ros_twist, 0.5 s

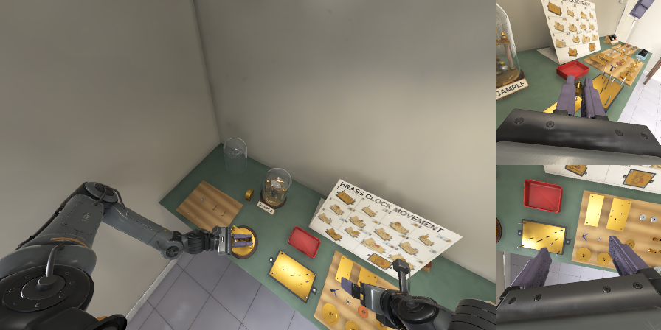R 404 -248 261, 24 9 -97, 35 -94 0, 94. L 351 119 153, 59 -79 -18, -80 -60 1, 15. Base. Camera 221 40 879, 49 32 -81, 55 -84 0

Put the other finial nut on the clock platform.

right_twist: {linear: {x: 0.000, y: 0.000, z: 0.000}, angular: {x: 0.00, y: 0.00, z: 0.00}}
right_gripper: {position: 0.094}
left_twist: {linear: {x: 0.000, y: -0.003, z: -0.021}, angular: {x: 0.00, y: 0.00, z: 0.00}}
left_gripper: {position: 0.000}
cmd_vel: {linear: {x: 0.000, y: 0.000}, angular: {z: 0.000}}
